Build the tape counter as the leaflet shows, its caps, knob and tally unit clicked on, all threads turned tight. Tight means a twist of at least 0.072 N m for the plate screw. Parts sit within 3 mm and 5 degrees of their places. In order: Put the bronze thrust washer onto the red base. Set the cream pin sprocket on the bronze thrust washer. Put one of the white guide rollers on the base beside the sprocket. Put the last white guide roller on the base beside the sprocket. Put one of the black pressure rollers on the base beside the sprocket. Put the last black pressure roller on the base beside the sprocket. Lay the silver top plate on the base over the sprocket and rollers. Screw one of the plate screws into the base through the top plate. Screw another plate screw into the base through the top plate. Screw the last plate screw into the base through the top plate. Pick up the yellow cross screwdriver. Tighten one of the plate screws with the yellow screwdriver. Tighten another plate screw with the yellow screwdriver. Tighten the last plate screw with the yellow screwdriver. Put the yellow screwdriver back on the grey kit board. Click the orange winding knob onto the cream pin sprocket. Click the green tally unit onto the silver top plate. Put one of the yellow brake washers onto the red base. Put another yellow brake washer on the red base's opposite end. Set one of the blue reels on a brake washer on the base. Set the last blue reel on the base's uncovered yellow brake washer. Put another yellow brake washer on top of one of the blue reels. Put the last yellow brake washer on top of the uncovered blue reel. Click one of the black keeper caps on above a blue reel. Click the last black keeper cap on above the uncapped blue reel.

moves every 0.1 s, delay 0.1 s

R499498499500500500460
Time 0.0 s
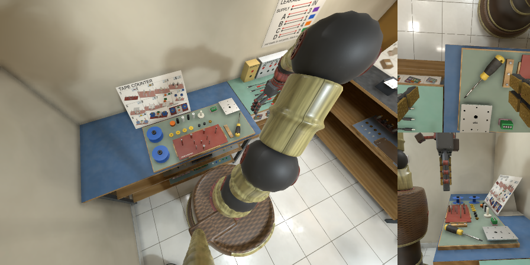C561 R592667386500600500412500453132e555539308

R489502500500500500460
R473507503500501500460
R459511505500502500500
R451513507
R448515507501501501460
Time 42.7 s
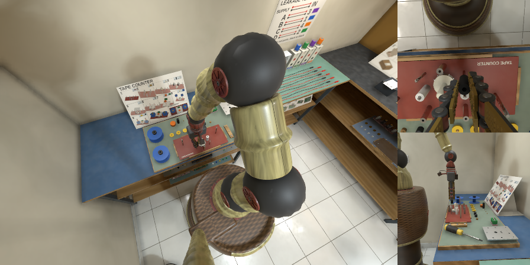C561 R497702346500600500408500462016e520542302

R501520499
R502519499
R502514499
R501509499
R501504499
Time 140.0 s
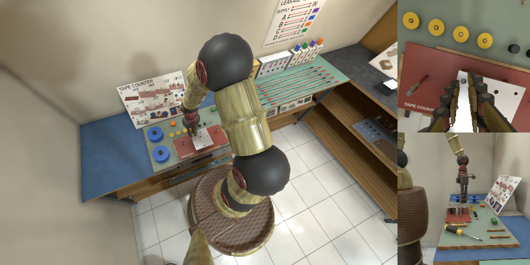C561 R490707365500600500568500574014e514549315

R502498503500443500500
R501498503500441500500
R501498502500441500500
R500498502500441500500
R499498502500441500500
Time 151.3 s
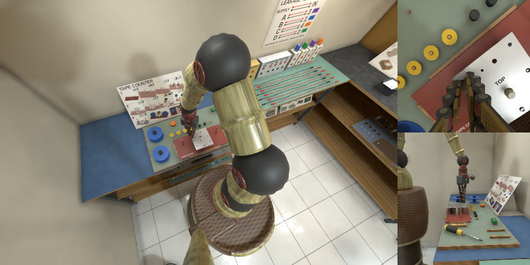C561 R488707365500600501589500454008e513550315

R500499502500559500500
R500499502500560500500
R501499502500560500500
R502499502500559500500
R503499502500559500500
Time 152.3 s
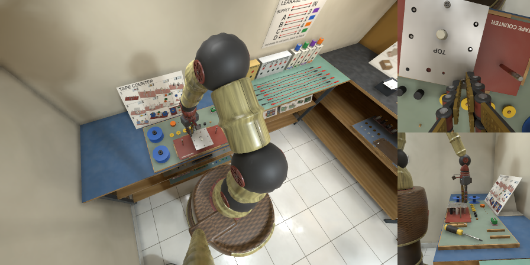C561 R488707368500600500409500459008e513550317

R504499498500559500500
R504499498500559500500
R504499497500559500500
R503499496500559500500
R502499496500559500500
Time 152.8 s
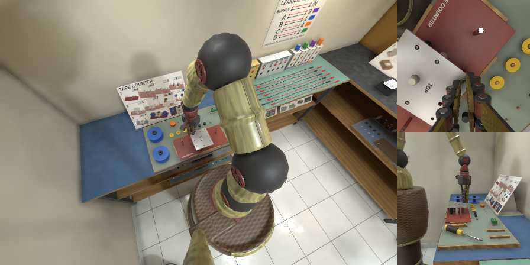C561 R490707367500600501424499565008e514550316

R502499496500559500500
R501499496500560500500
R500499496500560500500
R499499496500559500500
R499499496500559500500
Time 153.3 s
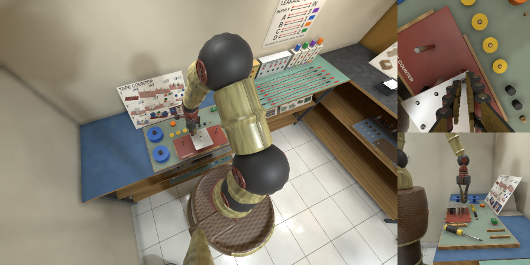C561 R490707366500600501526499597008e514550316

R498499497500555501500
R499499498500534501500
R500499499500512500500
hold
hold
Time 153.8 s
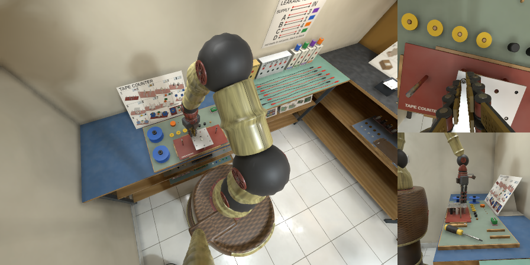C561 R490707365500600500579500562008e514549315

R500499500500500500506
hold
hold
hold
hold
hold
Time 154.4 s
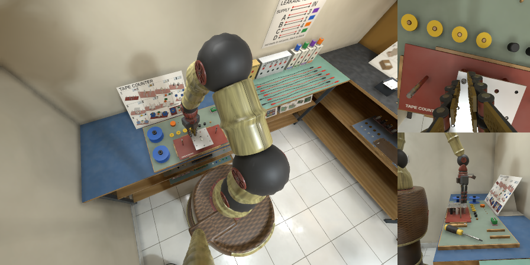C561 R490707365501600500579499561013e514549315

R502500500500495501500
R502499501500474501500
R502499501500453500500
R502498502500443500500
R501498502500441500500
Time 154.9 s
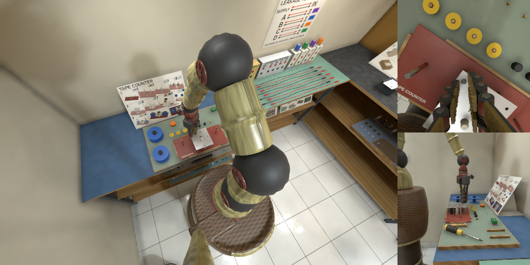C561 R490707366500600500531500595014e514549315

R500498502500441500500
R500497502500441500500
R500497502500441500500
R500498501500441500500
R499499500500440500500
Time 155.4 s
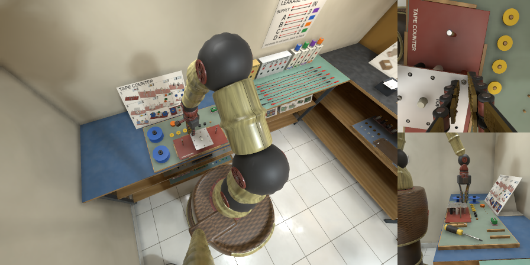C561 R490707367500600501428500569014e514550316

R499499500500440500500
R499498500500441500500
R499498500500441500500
R499499499500441500500
R500499499499441500500
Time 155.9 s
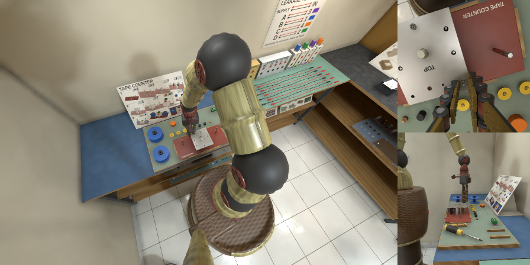C561 R489707367500600501407500464014e513550316

R500499498499441500500
R500499498500441500500
R500499497500441500500
R500498498500441500500
R500498498500441500500
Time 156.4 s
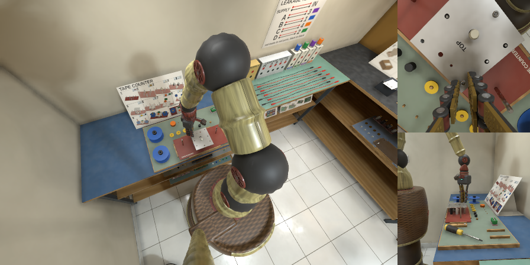C561 R488707366500600500491500400014e513550316

R501499497500441500500
R502499497500441500500
R502499497500440501500
R503499498500440501500
R503500498500441500500
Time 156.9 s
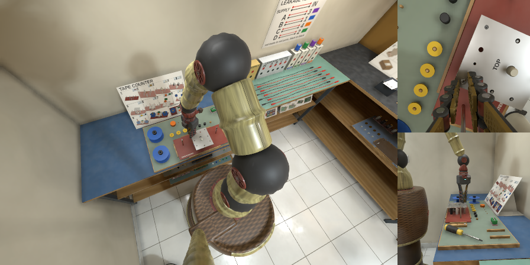C561 R488707365500600501586501450014e513549315

R503500498500441500500
R503500498500445500500
R503500499500466500500
R502500500500488500500
hold
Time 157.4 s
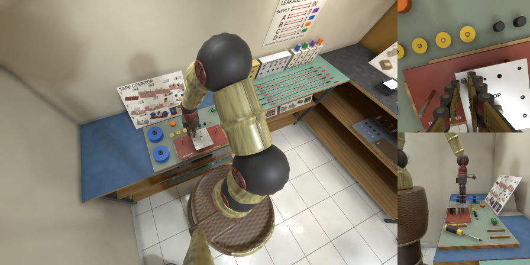C561 R489707365500600500597500523014e513549315

hold
R501500500500501500494
hold
hold
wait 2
R501499499500500501497
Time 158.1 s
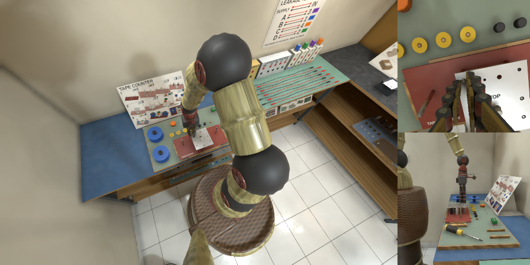C561 R489707365500600500597500522008e513549315

hold
hold
R501499499500504500500
R500499500500524500500
R499499500500546500500
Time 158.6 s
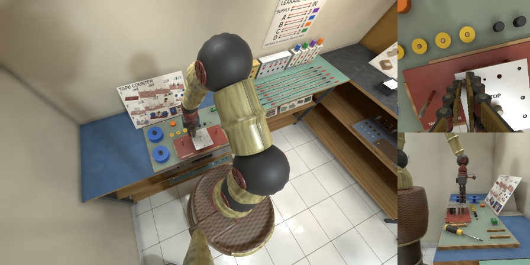C561 R489707364500600501600500507008e514549315

R498499500500555500500
R499499501500556500500
R499499501500557500500
R500499502500557500500
R500499502500557500500
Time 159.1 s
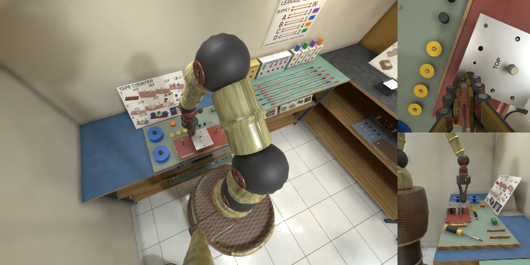C561 R488707365500600500555500417008e513550316

R501499502500557501500
R502499502501557500500
R502499502500557500500
R503499502500557500500
R504499502500557500500
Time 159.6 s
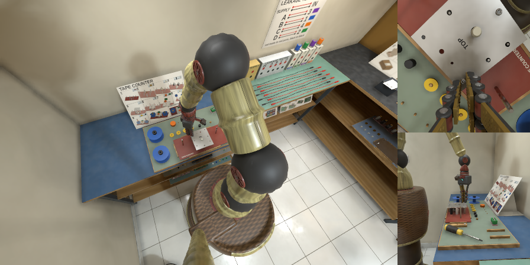C561 R488707367500600500452500412008e513550316

R504499501500557500500
R504499500500557500500
R504499500500557500500
R504499499500557500500
R504499498500557500500
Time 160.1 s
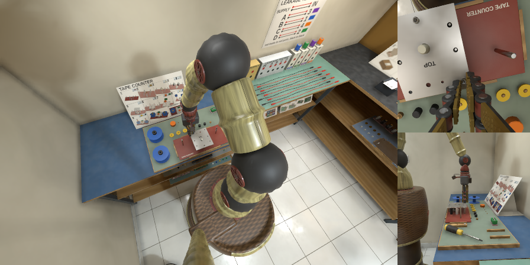C561 R489707368500600500400500501008e513550316

R504499498500557500500
R504499497500557500500
R503499497500556500500
R502499496500556500500
R502499496500557500500
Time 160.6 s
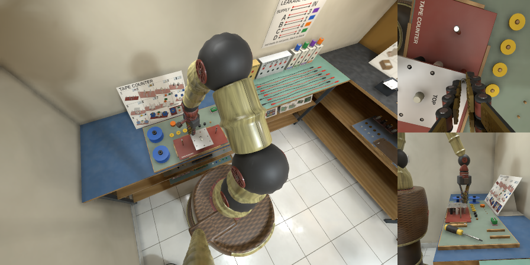C561 R490707367500600501453499588008e514550316

R501499496500557500500
R500499496500557500500
R500499496500557500500
R499499497500553500500
R500499498500533500500
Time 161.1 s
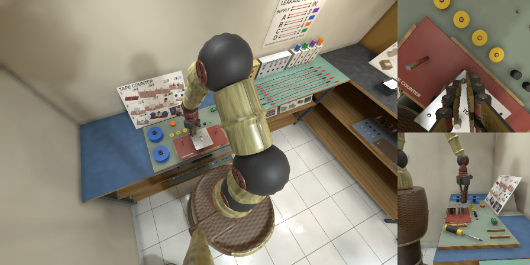C561 R490707365500600501554499584008e514549315

hold
hold
R501499499500500501500
hold
hold
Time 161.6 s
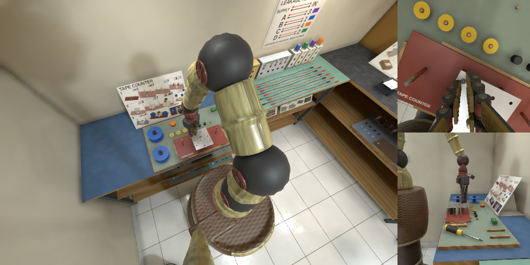C561 R490707365500600501562500578008e514549315

R501499499500500500507
hold
hold
hold
hold
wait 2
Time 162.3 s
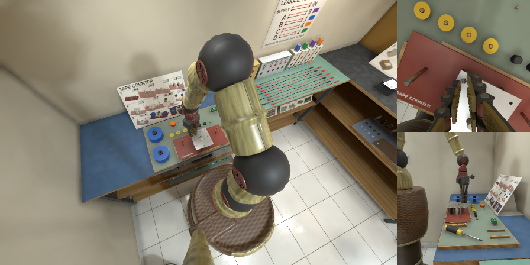C561 R490707365500600501562500578014e514549315

R501497500
R501492500
R503486501500499500500
R508481502500497500500
R522479508500492500500
